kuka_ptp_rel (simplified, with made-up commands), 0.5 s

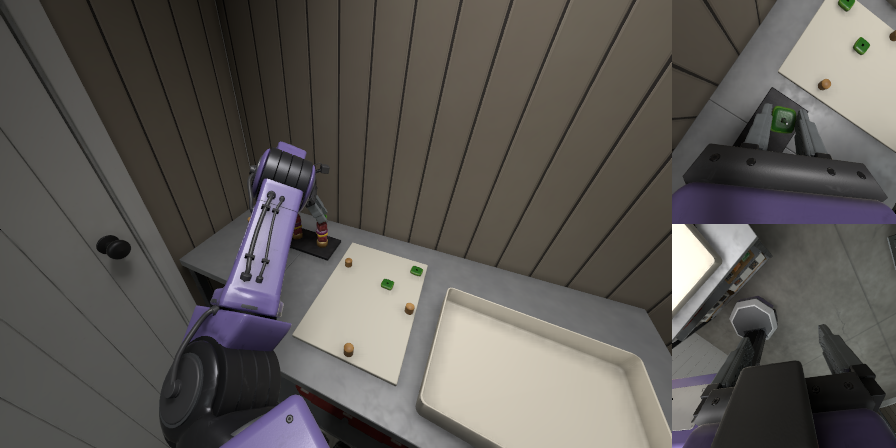R joints 170 75 46 105 42 164 135, 374 -403 356, 0 0 -100, 0 -100 0, 94. L joints 128 37 -53 56 81 -93 95, 466 671 144, 38 -28 -88, -60 -80 0, 34. Torso joints 749. Base. Head 55 36. Camera 101 72 621, 46 66 -59, 82 -58 0

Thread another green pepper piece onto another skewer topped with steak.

R: PTP_REL {A1 -0.14, A2 -0.05, A3 0.12, A4 -0.04, A5 0.07, A6 -0.07, A7 0.08}
L: PTP_REL {A1 -0.25, A2 0.22, A3 0.28, A4 -0.20, A5 -0.13, A6 0.01, A7 -0.04}
L: GRIP(45.1)
